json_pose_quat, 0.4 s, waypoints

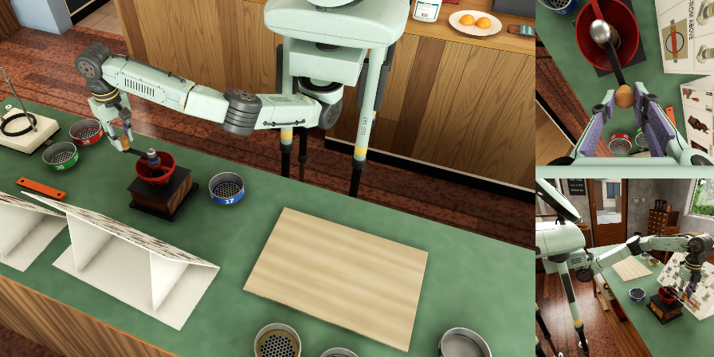R 569 -480 1011, 0 0 -100, 91 -41 1, 28. Base. Camera 1274 217 1812, -63 -24 -74, -33 94 -2
{"arm": {"position": [0.569, -0.480, 1.011], "rotation": [0.002, 0.840, 0.543, 0.001], "gripper": 0.028}, "base": [0.000, 0.000, 0.000]}

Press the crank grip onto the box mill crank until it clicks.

{"arm": {"rotation": [0.000, 0.839, 0.544, 0.002], "gripper": 0.042}}
